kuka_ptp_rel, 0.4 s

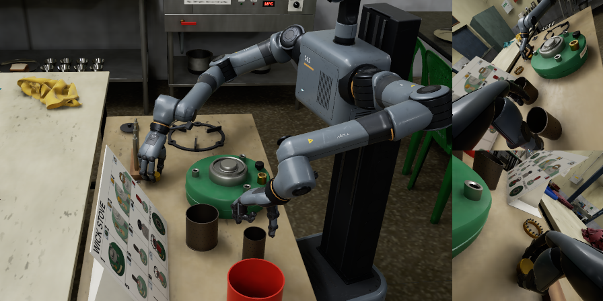R joints 45 45 -54 95 55 -52 13, 637 -96 19, 0 0 -100, 76 64 0, 29, tips 17 23 123, 25 68 125, 6 68 125, -13 40 60. L joints 85 103 -98 108 135 -47 -59, 506 375 128, 2 0 -100, -51 86 -1, 76, tips 17 0 124, 28 -93 125, 6 -93 125, -13 -40 67. Torso joints 576. Camera 1021 1336 976, -35 -79 -51, -92 38 4

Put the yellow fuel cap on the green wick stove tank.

R: PTP_REL {A1 3.04, A2 2.67, A3 2.14, A4 3.00, A5 8.26, A6 -3.47, A7 -7.01}
R: GRIP(13.8)
R: SET_ring({ring_x 0.0, ring_y 1.0, ring_z -1.9})
